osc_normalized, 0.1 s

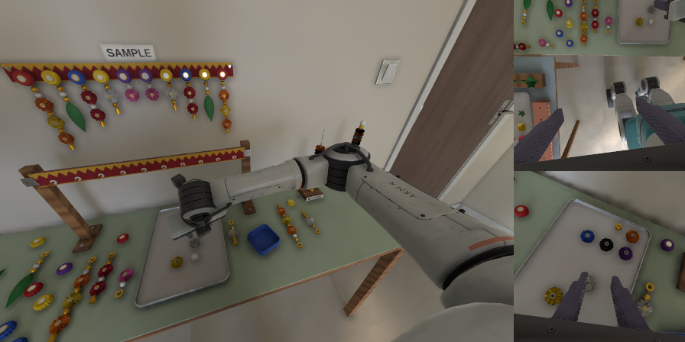R 539 -22 65, 49 7 -87, 15 -99 1, 41. L 260 267 378, 0 0 -100, 0 -100 0, 128. Head -26 33. Camera 150 -38 510, 75 -36 -55, -43 -90 0

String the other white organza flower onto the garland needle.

[-0.001, 0.043, -0.018, -0.004, 0.003, 0.014, 0.35, 0.000, 0.000, 0.000, 0.000, 0.000, 0.000, -1.00, 0.000, 0.000]
